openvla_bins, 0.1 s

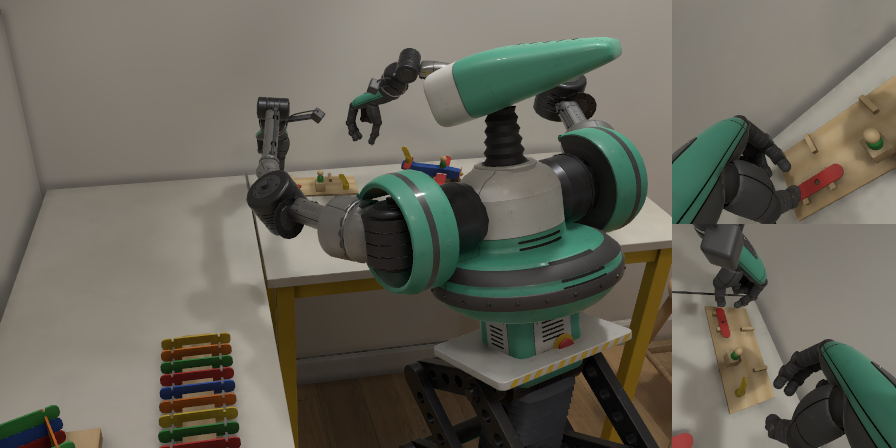R 68 -209 1730, -1 87 50, -77 -33 55, 27, tips 15 26 124, 23 68 125, 6 68 125, -10 40 66, -21 39 60. L -137 -138 1772, -1 87 50, 11 49 -86, 7, tips 15 -31 124, 15 -63 125, 7 -43 74, -10 -40 66, -21 -39 60. Base. Camera 828, 1 -87 -50

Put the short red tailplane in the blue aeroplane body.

128 128 128 128 128 128 73 128 128 128 128 128 128 128 128 128 128 128 128 128 128 128 128 128 128 128 128 128 18 128 128 128 128 128 128 128 128 128 128 128 128 128 128 128 128 128 128
